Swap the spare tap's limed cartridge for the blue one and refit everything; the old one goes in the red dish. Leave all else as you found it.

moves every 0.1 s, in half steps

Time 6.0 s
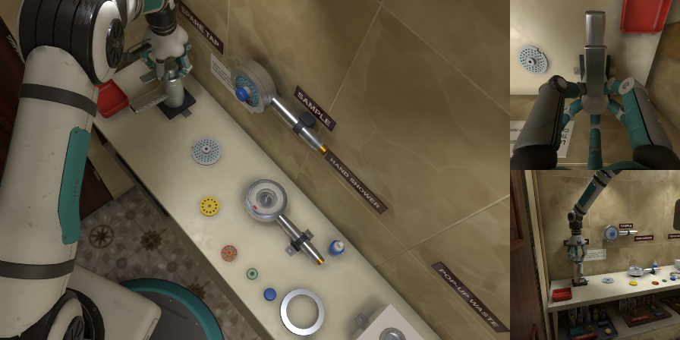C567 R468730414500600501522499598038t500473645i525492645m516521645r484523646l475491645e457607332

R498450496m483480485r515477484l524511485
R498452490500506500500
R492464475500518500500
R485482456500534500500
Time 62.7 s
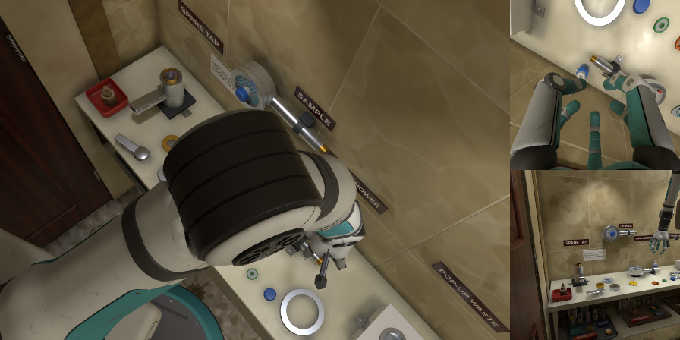C567 R564730304517598514463493593053t500466646i533490647m520528646r480528646l467490646e505579276

R562568489501492498500
R542566506
R522548511500498497500
R506524508
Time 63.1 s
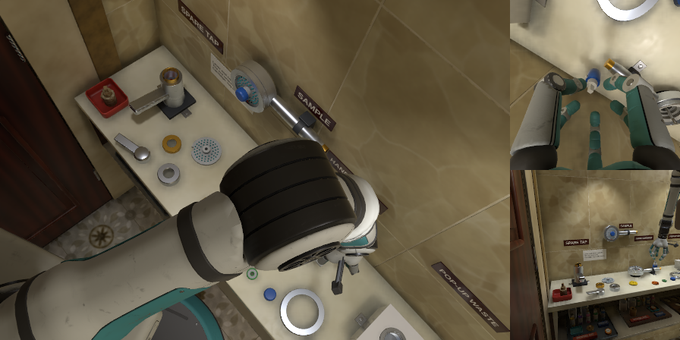C567 R572743305517597515460493591053t500466646i533490647m520528646r480528646l467490646e515592277

hold
R497498500
hold
hold
hold
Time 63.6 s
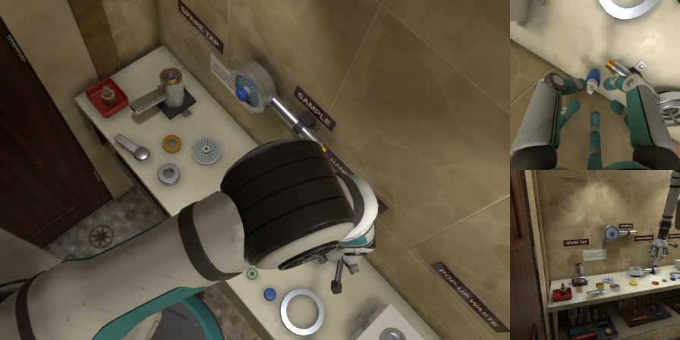C567 R572743306517597515460493591053t500466646i533490647m520528646r480528646l467490646e515593278

hold
R496498502
hold
hold
hold
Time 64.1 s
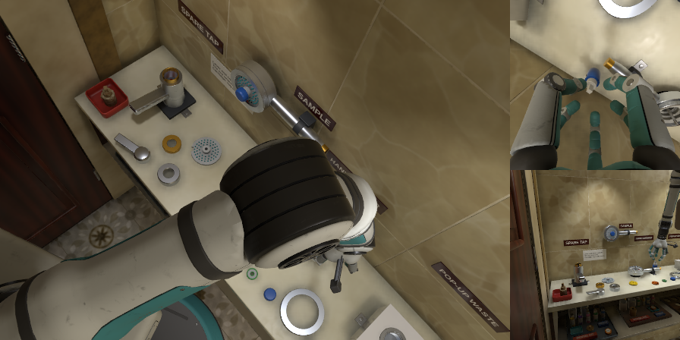C567 R572743306517597515460493591053t500466646i533490647m520528646r480528646l467490646e515593278

R503508500499500502500t500503500i497501500m498498500r502498500l503501500
R507518501497500503500t500506500i493502500m496495500r504495500l506502500
R510522501496500505500t500509500i490503500m494492500r506492500l509503500
R508522499496500505500t500504500i495501500m497496500r503496500l504501500
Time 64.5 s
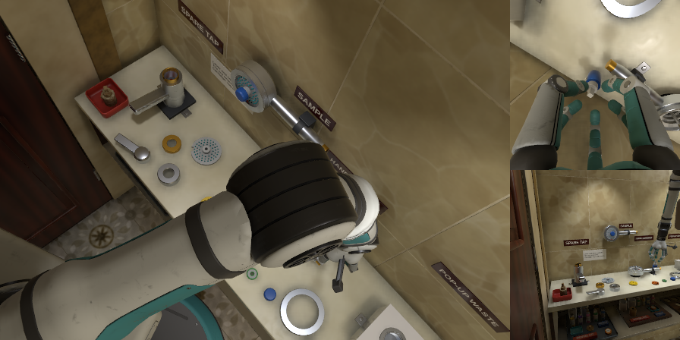C567 R573747306515598513460494592042t500471646i527491647m517524647r483524647l472491647e517596279

R507522501497500503500t500504500i495501500m497496500r503496500l505501500
R506520502497500503500i496501499m498497499r502497499l503501499
R505520504497500503500t500508497i488504495m493490495r507490495l511504495
R503518503497500503500t500502500i499501500m499498500r501499500l502501500
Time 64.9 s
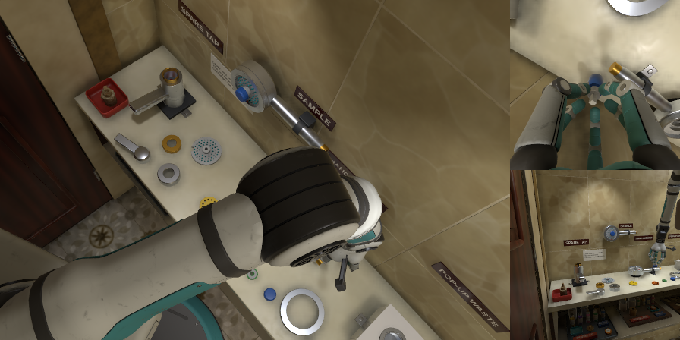C567 R575752307512599511461495592029t500477646i520493645m513518645r487518645l478493645e520602280

R502518501t500504498i494502497m496495497r504495497l506502497
R502516501497500500500t500498501i505499502m502503502r497503502l496498502
Rt500498501m502503502r498503502l497499502
R499500502r497504503
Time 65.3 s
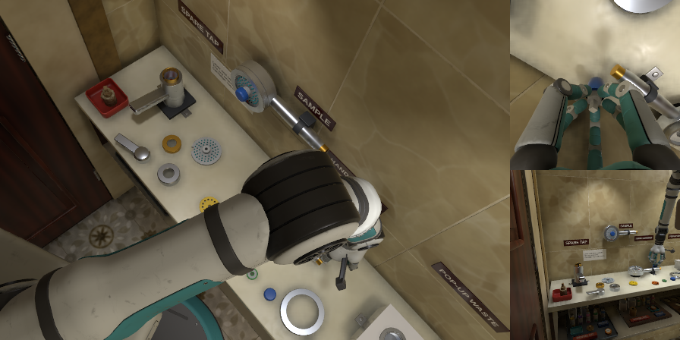C567 R576755307511599509461496592028t500477646i520494645m512517645r487517645l479493645e521605282

R498498499i502499501
hold
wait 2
R499498502t500503500i497501500m498497500r502497499l503501500
Rt500506500i494502500m496495500r504494499l507502500
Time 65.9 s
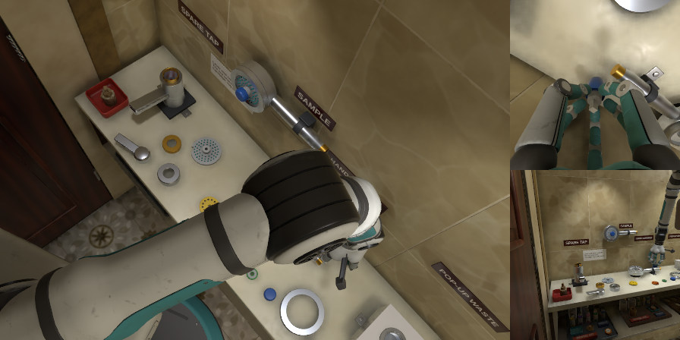C567 R576755308511599509461496592028t500478646i521493647m513518647r487518647l479493647e521606282

R499498502t500509500i491503500m494492500r506491500l509503500
Rt500510500i490503500r506492500l510503500
Rt500503497i495502496m497495496r503496496l506502496
Rt500508493i487504490m492488490r508489490l514504490
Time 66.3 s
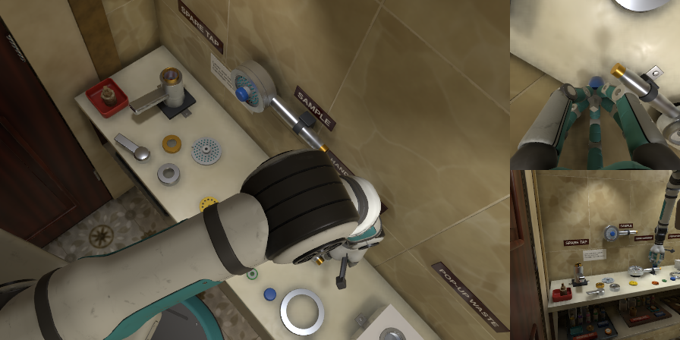C567 R576755308511599509461496592020t500482647i517495647m510514647r490515647l483495648e521605282

Rt500514490i479506484m487482484r513482484l521507484
Ri480506487m488483487r512484487l520507486
R497492497t500513492m488484488r511485488l519507487
R494472495
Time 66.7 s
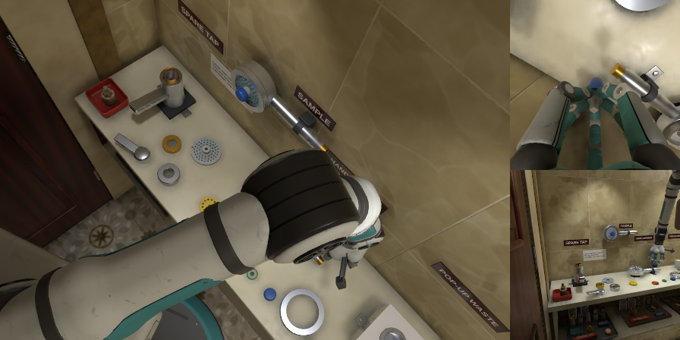C567 R576755308511599509461496592017t500483645i516495646m510513645r490513645l484495646e521605282

R491450492
R484434491500502500500
R471426491502506501500
R444430492502514501500
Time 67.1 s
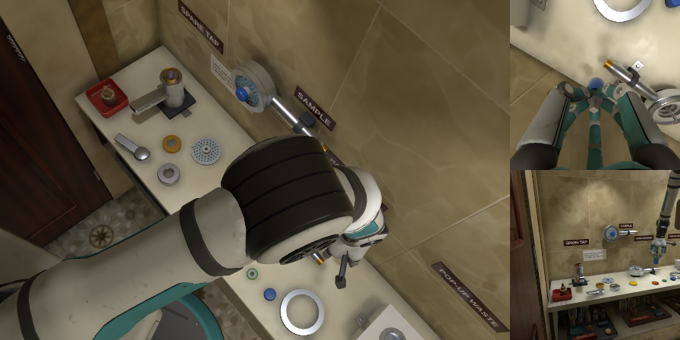C567 R571740306511599510464495593017t500483645i516495646m510513645r490513645l484495646e515594279

R420440495500520500500
R406446499499524502500
R403450507499526502500
R404458521499528502500
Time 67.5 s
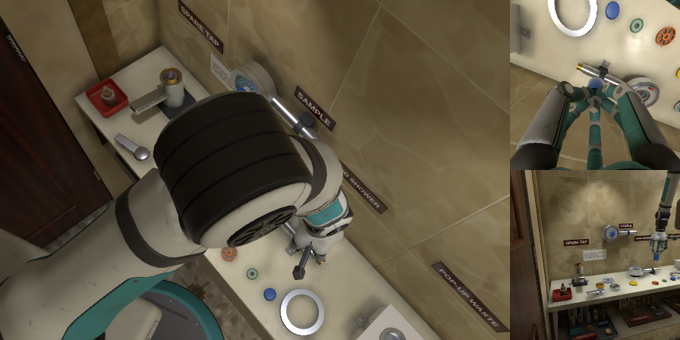C567 R551729307513599507482496598017t500483645i516495646m510513645r490513645l484495646e503578280

R405466535500528500500
R408476550500528500500
R413482560502528501500
R416486565500528503500
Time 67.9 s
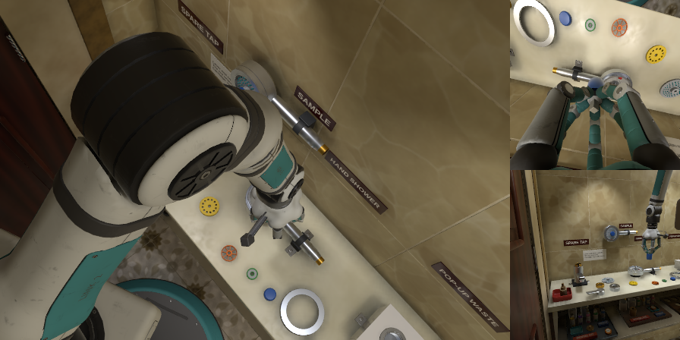C567 R531724319514599504503496600017t500483645i516495646m510513645r490513645l484495646e490571286

R418488566502530501500
R418488566503530500500
R419488568505528497500
R421488572508528496500
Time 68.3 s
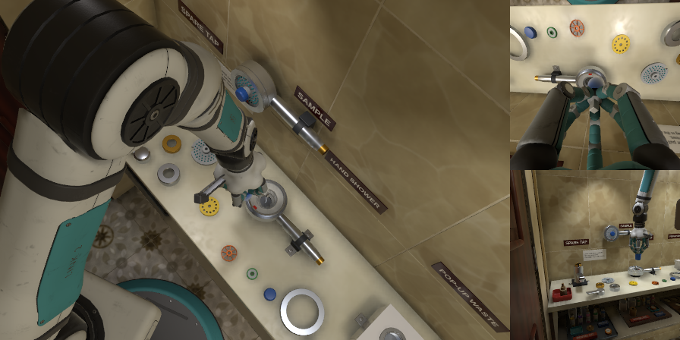C567 R513722334517599503524493597017t500483645i516495646m510513645r490513645l484495646e478569294

R424490574513530498500
R430490577515530497500
R434490578517528499500
R439490582518528500500
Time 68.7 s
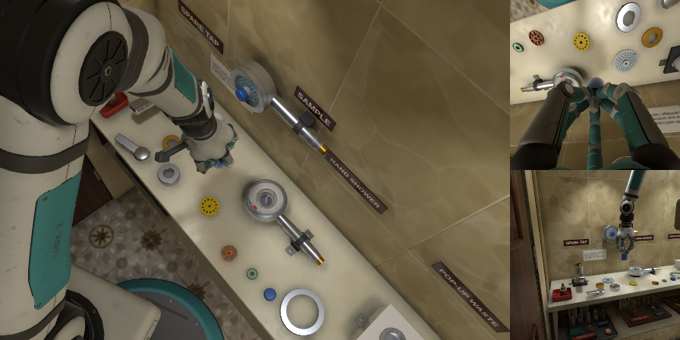C567 R498720352520597510544482588017t500483645i516495646m510513645r490513645l484495646e468569300

R440492586517528501500
R445492587516526503500
R449492591513526506500
R455492593506526508500
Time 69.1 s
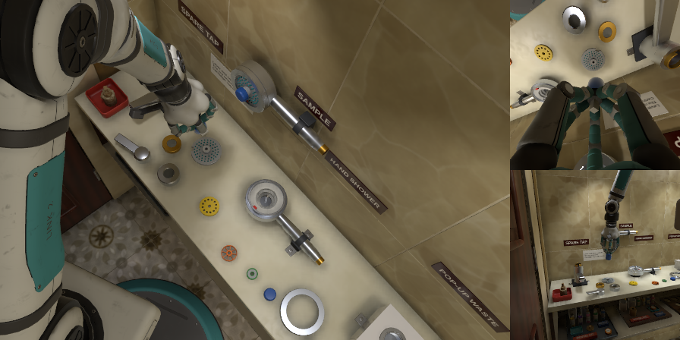C567 R486718373520597515561475575017t500483645i516495646m510513645r490513645l484495646e460572307

R458492596499526510500
R458492596491526511500
R458492596484524513500
R461492593482524511500
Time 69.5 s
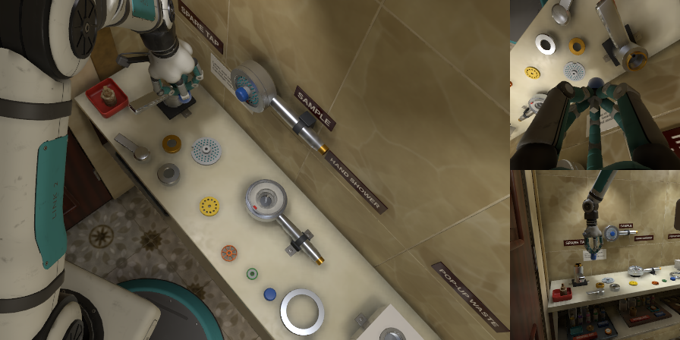C567 R476717394514599502577487563017t500483645i516495646m510513645r490513645l484495646e456583318

R465492588482524509500
R466494581486522504500
R467500577492520504500
R475514557496516502500
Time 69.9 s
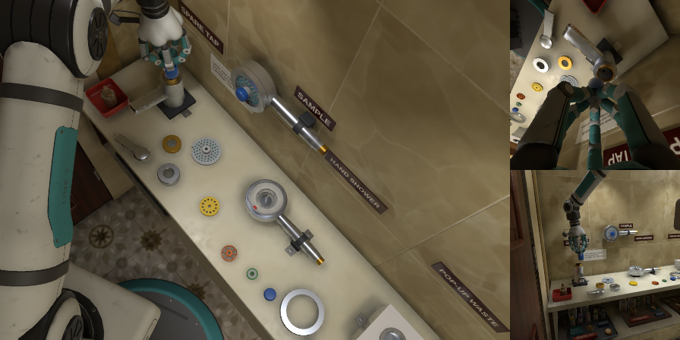C567 R469718412510599490586496550017t500483645i516495646m510513645r490513645l484495646e454600329

R490530531500508500500
R498524509
R500508500
hold
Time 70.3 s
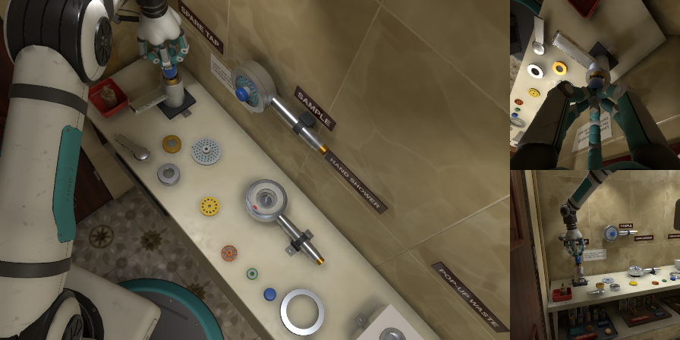C567 R467722414510599490587496548017t500483645i516495646m510513645r490513645l484495646e453608333

hold
Ri480506486m489484488r510485489l519506488
hold
R503496497
